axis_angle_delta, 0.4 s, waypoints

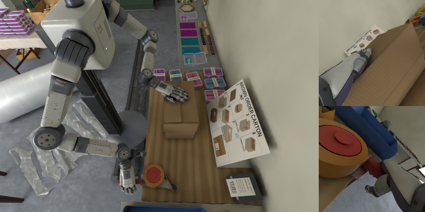R 244 -592 777, 2 -13 -99, 19 -97 13, 37, tips 15 21 124, 20 73 126, 4 72 125, -12 72 121, -27 75 109. L 460 -153 948, 38 -17 -91, -83 37 -42, 29, tips 54 -104 74, 27 -143 97, 4 -154 101, -18 -145 98, -40 -122 86. Base. Camera 433 -711 1719, -5 56 -82, 100 3 -5

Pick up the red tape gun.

right position: 0.0 -0.1 -0.3; rotation: -0.82 -0.26 0.50 0.3; gripper: 3.7; thumb: 0.0 0.0 0.0; index: 0.0 0.1 0.0; middle: 0.0 0.0 0.0; little: 0.0 0.0 0.0
left position: 0.0 0.2 -1.0; rotation: 0.53 0.85 0.00 2.6; gripper: 1.5; thumb: -0.4 0.0 0.2; index: 0.1 0.4 0.4; middle: 0.2 0.5 0.6; ring: 0.1 0.4 0.5; little: 0.0 0.1 0.1
base: 0.0 0.0 0.0
